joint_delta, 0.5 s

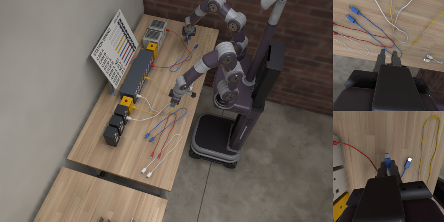R joints 17 17 35 97 -43 27 99, 424 -368 78, 7 -34 -94, -98 -21 0, 15. L joints 26 1 12 128 11 28 -35, 352 308 180, 21 0 -98, 1 -100 0, 21. Torso joints 709. Base. Camera 133 1184 1551, 15 -50 -85, -96 -29 0

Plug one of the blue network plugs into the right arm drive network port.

R517534431510548440237485 B500500500
